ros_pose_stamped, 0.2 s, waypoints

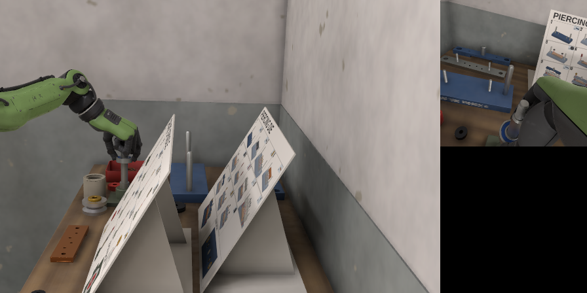R 479 -379 120, 31 15 -94, 44 -90 0, 21, tips 15 21 125, 15 69 125, 6 45 63, -10 43 56. Base. Camera -558 -1368 518, 80 54 -25, 57 -82 3
pose: {position: {x: 0.4795, y: -0.3790, z: 0.1198}, orientation: {x: -0.959, y: -0.225, z: -0.171, w: 0.039}}
gripper: {position: 0.0210}
thumb: {thumb_x: 0.0151, thumb_y: 0.0211, thumb_z: 0.1247}
index: {index_x: 0.0154, index_y: 0.0695, index_z: 0.1255}
middle: {middle_x: 0.0060, middle_y: 0.0448, middle_z: 0.0630}
ring: {ring_x: -0.0098, ring_y: 0.0426, ring_z: 0.0562}
base: {forward: 0.0000, left: 0.0000, turn_left: 0.000}

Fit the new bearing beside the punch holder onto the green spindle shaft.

pose: {position: {x: 0.4803, y: -0.3795, z: 0.0887}, orientation: {x: -0.952, y: -0.252, z: -0.168, w: 0.044}}
gripper: {position: 0.0056}
thumb: {thumb_x: 0.0168, thumb_y: 0.0367, thumb_z: 0.1211}
index: {index_x: 0.0171, index_y: 0.0547, index_z: 0.1213}
middle: {middle_x: 0.0060, middle_y: 0.0448, middle_z: 0.0629}
ring: {ring_x: -0.0098, ring_y: 0.0419, ring_z: 0.0561}
